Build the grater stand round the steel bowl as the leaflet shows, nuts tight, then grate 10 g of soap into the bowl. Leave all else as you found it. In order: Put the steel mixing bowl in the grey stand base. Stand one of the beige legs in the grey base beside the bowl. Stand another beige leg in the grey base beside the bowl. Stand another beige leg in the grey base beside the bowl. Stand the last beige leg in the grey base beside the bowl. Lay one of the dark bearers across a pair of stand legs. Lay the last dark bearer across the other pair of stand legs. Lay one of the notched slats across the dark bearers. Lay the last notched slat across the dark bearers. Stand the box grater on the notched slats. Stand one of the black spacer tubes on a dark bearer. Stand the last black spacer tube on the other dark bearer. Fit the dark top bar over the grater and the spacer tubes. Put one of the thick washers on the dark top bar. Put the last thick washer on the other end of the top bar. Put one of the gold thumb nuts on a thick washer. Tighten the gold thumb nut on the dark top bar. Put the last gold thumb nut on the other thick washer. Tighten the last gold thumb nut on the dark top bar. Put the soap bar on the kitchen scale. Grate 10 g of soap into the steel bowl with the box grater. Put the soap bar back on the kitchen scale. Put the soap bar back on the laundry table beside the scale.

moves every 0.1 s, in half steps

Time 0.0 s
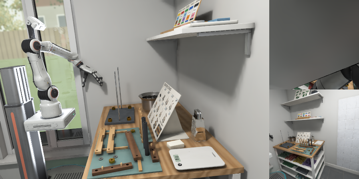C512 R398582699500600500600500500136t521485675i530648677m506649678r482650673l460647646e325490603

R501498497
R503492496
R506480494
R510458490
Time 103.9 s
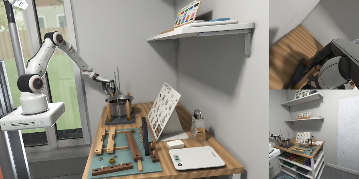C512 R444604676524596485597477506011t520549676i534581678m508582677r486562579l469559572e363481608

R499498482514500501500
R500498475521500500500
R501500472521500500500
R499504473519500501500t504528490i496485494m500488495
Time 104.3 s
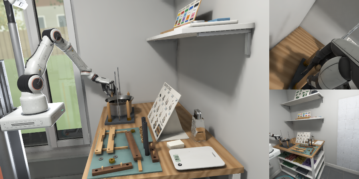C512 R444604671524597498597476503011t520549676i534581677m508582677r486562579l469559572e362477602

R500504479514500501500t504531488i496483493m500487494
R498502485509500500500t504530489i496484494
Rt504527491i497485495m500489495
Rt504524492i497487495m500490496
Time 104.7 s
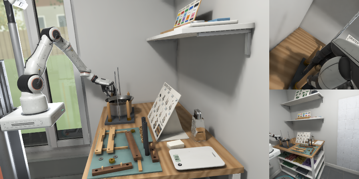C512 R444605670524597504597476502011t521549677i534581678m509582677r486562579l469559572e362475599

hold
Rm499490495
R499500498
R499504498
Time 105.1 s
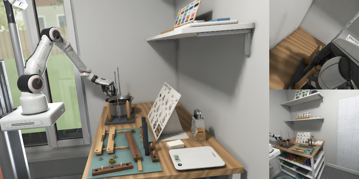C512 R444605670524597504597476501011t521549677i534581678m509582677r486562579l469559572e362475599

R499510498502500499500
R501512497
R500512496
R498506497
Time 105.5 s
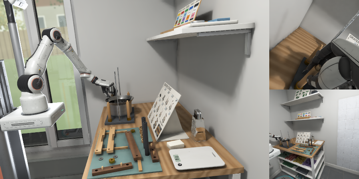C512 R444607670524597504597476501011t521549677i534581678m508582677r486562579l469559572e363476600

Rt504528490i496485494m500488495
Rt505531488i496483493m500487494
Rt505535486i496481492m499485493
Rt504526491i497486495m499489495
Rt501509498i499495499m500496499
Rt500499500i500501500m501500500
Rt500498500i500501500m501501500
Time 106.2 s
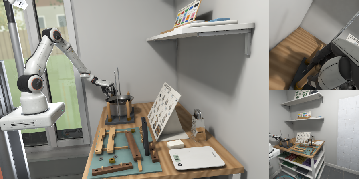C512 R443607670524597504597476501013t521548677i534582678m509582677r486562579l469559572e363476601

Rt500498500i499502500m500502500
Rt500498500i499502500m500502500
Rt500496500i500506500m500506500r500499502l500499502
Rt501491499i500511499m500512500
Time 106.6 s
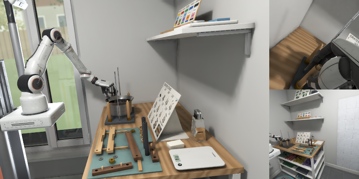C512 R444608669524597504597476501020t521544677i534586678m509586677r486561580l469559573e363476601

Rt501494500i500508500m500508501r500497508l501497507
Rm500504500r500498505l501499504
Rr500498509l501498507
Rr500499507l501499506
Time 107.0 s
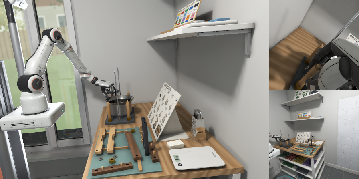C512 R444608669524597504597476501035t521538677i534594678m509594677r486558588l469557579e363476601

R499496498r500499506l501499505
hold
R499494498
R499486498
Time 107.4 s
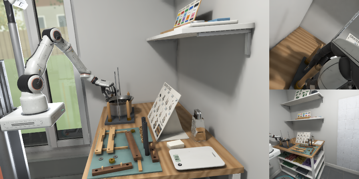C512 R444608669524597504597476501035t521538677i534594678m509594677r486557593l470555584e363476601

R499472498
R499454498
R499444498
R499450498
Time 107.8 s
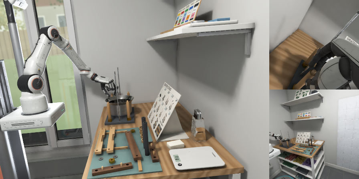C512 R444599670524597504597476501035t521538677i534594678m509594677r486557594l470555584e361472596

R499464498
R499482498
hold
hold
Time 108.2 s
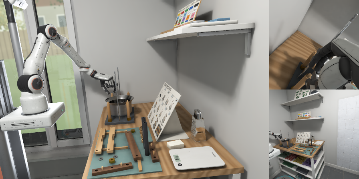C512 R444594669524597504597476501035t521538677i534594678m509594677r486557594l470555584e359471594

R499496482500504500500t500498500i500503500m500503501
R498494464501508502500
R496490436499512503500t500495500i500505500m500505500
R496486411499518503500t500498500i500502500m500502500
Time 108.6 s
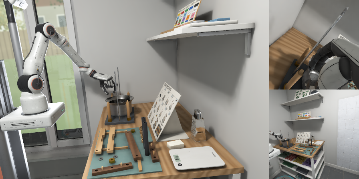C512 R443593659523597502597477494043t521535677i534598678m509599678r486557594l470555584e358468590

R494486396500522504500t500497500i500503500m500503500
R494486391500524504500t500498500
R495486388498524505500
R496486390498524505500
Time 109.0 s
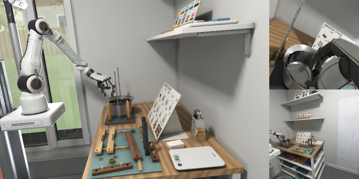C512 R442590636520598500595480478046t521533677i534600678m509601678r486557594l470555584e354463578

R498490389497524504500
R499492388497526504500
R501494387497526504500
R503496386497524504500
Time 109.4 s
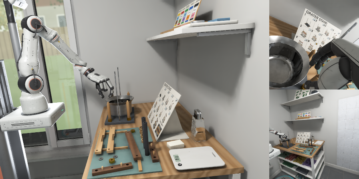C512 R441589615517598497591483462047t521533677i534601678m509601678r486557594l470555584e349460568

R507502389497524504500
R511506388497526504500
R514510389496524505500
R515514388497524506500
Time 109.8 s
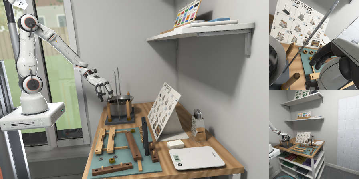C512 R443591588512599493583486445047t521533677i534601678m509601678r486557594l470555584e347459561

R516516390498524505500
R515516391497524504500
R516516390497522504500
R516518390497522504500
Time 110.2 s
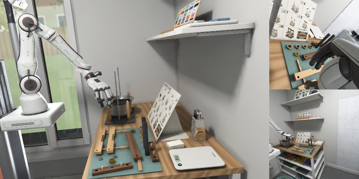C512 R446595565506600492573490432047t521533677i534601678m509601678r486557594l470555584e348459559

R515520388497524504500
R515518388497522504500
R514518389497522504500
R513520387497522504500
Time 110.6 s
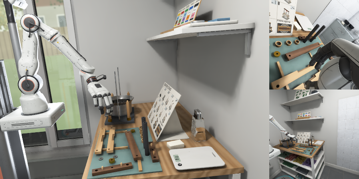C512 R448599541500600492561494421047t521533677i534601678m509601678r486557594l470555584e354460557

R511520388498520501500
R511520388498520501500
R507520390498520501500
R509520389498520501500
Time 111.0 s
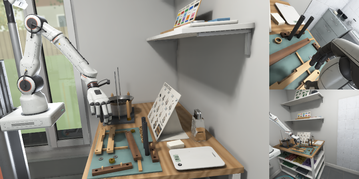C512 R450604517497600494549496413047t521533677i534601678m509601678r486557594l470555584e363462553

R507520389500520500500
R506520387500520500500
R507520389499520498500
R504522388499520498500
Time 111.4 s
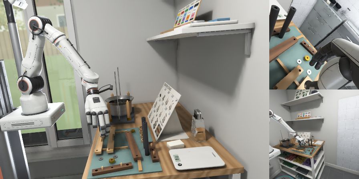C512 R451609493496600497536499407047t521533677i534601678m509601678r486557594l470555584e371465545

R502522389499518498500
R502522389498518497500
R502524389500520496500
R501526392500520496500
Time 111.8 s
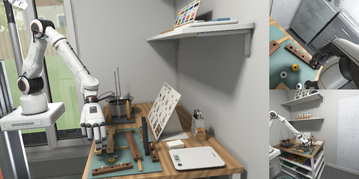C512 R451614470497600500522500403047t521533677i534601678m509601678r486557594l470555584e379471534

R500528394500518496500
R500530406500518496500
R498530439500512496500
R500526475
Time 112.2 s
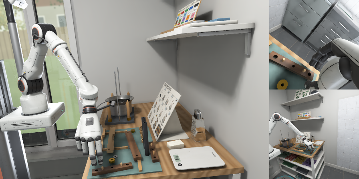C512 R450621453499600502512502401047t521533677i534601678m509601678r486557594l470556584e384478523

R502514495496502497500
hold
hold
R498498501
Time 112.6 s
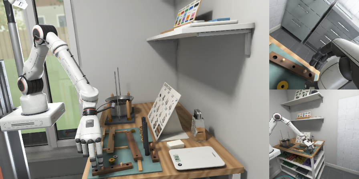C512 R451623453500600501512501401047t521533677i534601678m509601678r486557594l470556584e386479522

Rt500502500i500499500m500499500
R500500496500496500500i500498500m500498500
R502504492500490500500t500501500
R504512486500486500500
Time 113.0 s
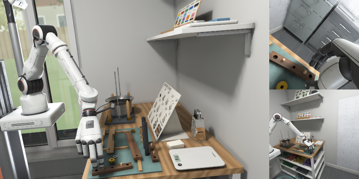C512 R451624452500600501517501401043t521534677i534599678m509599678r486557594l470556584e386480521

R503518485500486500500
R500530491
R499540498
R499536503
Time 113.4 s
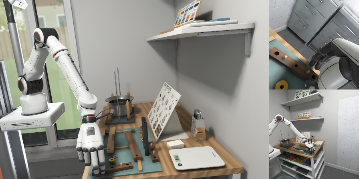C512 R452630450499600501521501402043t521534677i534599678m509599678r486557594l470556584e388484518

R498526501
R498514501
hold
Rt500505500i500495500m500495500
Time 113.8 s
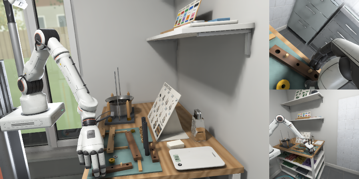C512 R452633450500600501521501402043t521534677i534599678m509599678r486557594l470555584e390485516

hold
Rt500506500i500499500m500499500
Rt500506499
hold
Rt500506499m500500499
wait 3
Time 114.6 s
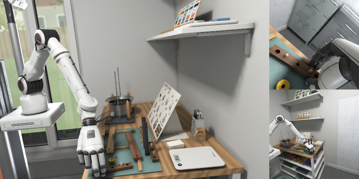C512 R452633450500600501521501402037t521540676i534598679m509599678r486557594l470556584e390485516

Rt500503500
hold
Rt500504500
hold
Rt500504500
Rt500505500
hold
Rt500506499
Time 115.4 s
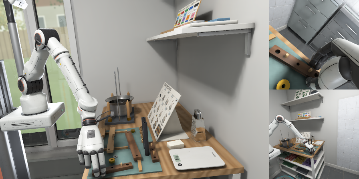C512 R452633450500600501521501402034t521543677i534599679m509598678r486557594l470556584e390485517

Rt500507499
hold
hold
Rt501505499
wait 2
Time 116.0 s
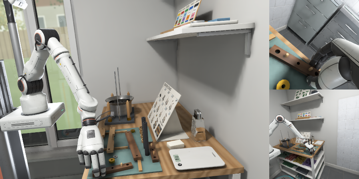C512 R452633450500600501521501402030t521548677i534599679m509598678r486557594l470556584e390485516

Rt501506498i499494499m500497499
Rt501507498m500496499r500500497l500500498
Rt501507498i499493499m500496499r500500496l500501497
Rt501507498i500494498m500496499l501501497
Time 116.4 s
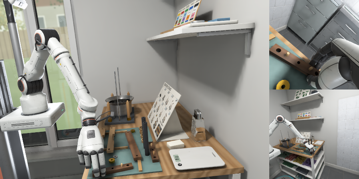C512 R452633450500600501521501402027t521549676i533597679m509597677r486557591l469556582e390486516

Rt501508498m500495499r500501497l501501497
Rt501509497i499493498
R499494503
R499480503t500511497i499491498m500494498r499501498l500500499
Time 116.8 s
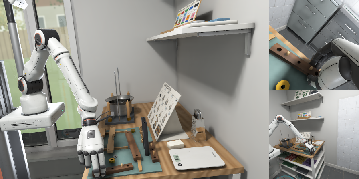C512 R452633450500600501521501402026t522550676i534597678m509597678r486558588l470557579e390485517

R499460507
R498442513498502501500t500513496r500501498l500500499
R501434534497504502500t501514496m499493498
R505432562495506503500t501515495i499492498l501500499
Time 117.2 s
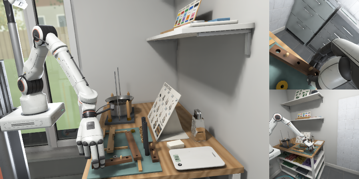C512 R452623453499600499520499402025t521550676i534596678m509597677r486559586l469557578e386479522

R505434582495508503500
R505438591497508504500t502517494i499491498m500492497r499500498l500500499
R504440594500508504500
R505440596500506504500t502518494i499490498m500491497l500501499
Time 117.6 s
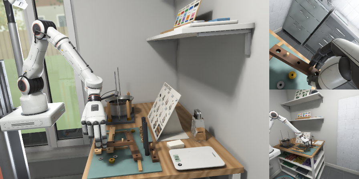C512 R454609471497600495514496401025t521550676i534596678m509597677r486559585l469557577e380471535

R504440597501506502500t501519494r500501499l501501499
R502442598501504502500t502520493i499489497m499490497r500501499
R501444596502504503500
R501444596502504503500t502522493i498488497m500489497r500500499l500500499
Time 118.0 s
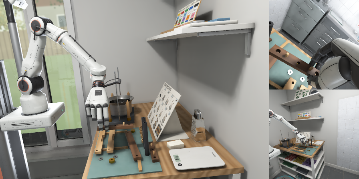C512 R455596491496600494510494401024t521550676i534595678m509596677r486559584l469558576e373466546

R501444596504504503500t502523492m500489496r500501498
R500444594504504503500
R498442595503504501500t502525491i498487497m499488496l501500499
R498444595503504501500
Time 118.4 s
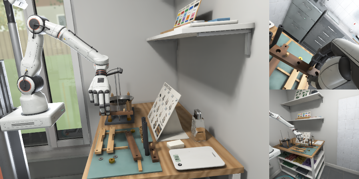C512 R455584512496600494507494400024t521550676i533595678m509596677r486560582l469558575e366463553

R496444596504504503500t503527490i499486496m499487495r500500499
R497444593504504503500
R495442594t503528489i498485496m500486495r500501499l500501499
R494442595504502500500t503529489r500501498
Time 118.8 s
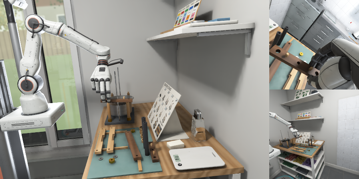C512 R455572532496600494504494400024t521550676i534595678m509596677r486560581l469558574e361461557

R494442595504504500500t503530488i498485496l500501499
R493442593t503531487i498484495m499485494
R493444593
R491442594504502500500
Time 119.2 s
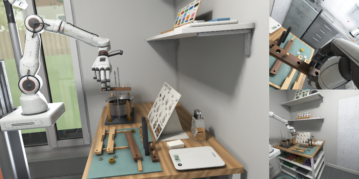C512 R454559553496600495502495400024t521551676i533595678m509596677r486561580l469559573e358461560

R490444593
R489444591504502500500
R487444592504502500500
R488444594504502500500
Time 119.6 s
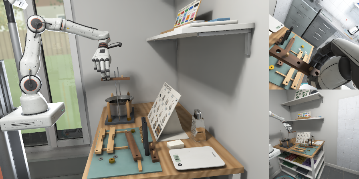C512 R453547573498600496500496400024t521551675i533595678m509596677r486561580l469559573e358461564

R488446594504502500500
R487446592504502500500
R485450588503502498500
R486458581
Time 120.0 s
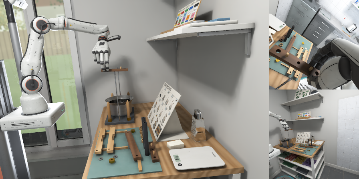C512 R450536593499600497499497400024t521551675i533595678m509596677r486561580l469559573e361463570

R489480559
R496508525503500501500
R498518505
R498510497
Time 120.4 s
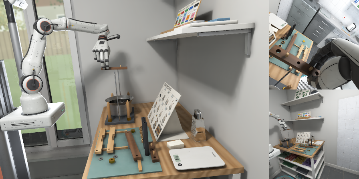C512 R449535601499600498498498400024t521551675i533595678m509596677r486561580l469559573e363464573

hold
hold
hold
R498502497501500497500
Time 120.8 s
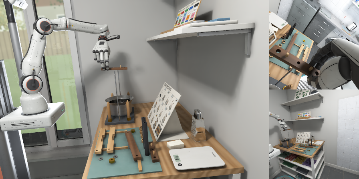C512 R449536601499600499498499400024t521551675i533595678m509596677r486561580l469559573e363464573

R498508497500500496500
R496510497499500494500
R496512497499500494500
R496512497500500496500
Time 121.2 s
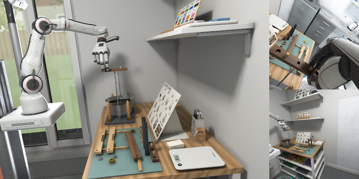C512 R449539601503600498498498400024t521551675i533595678m509596677r486561580l469559573e361463572

R498508497
R496504497
R494500497
R497498495
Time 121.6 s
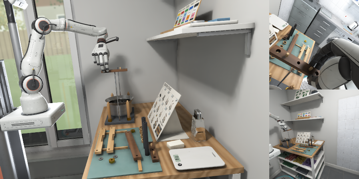C512 R449540601504600498498498400024t521551675i533595678m509596677r486561580l469559573e361463572

R501498493
R504498495
R503498498
R503500501
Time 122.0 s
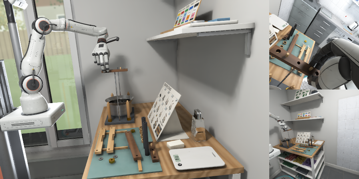C512 R449540601503600498498498400024t520551675i533595678m508596677r486561580l469559573e361463572

R502500503
R497500504
R497500502
R496502497t502530488i499483495r499501499l500500499
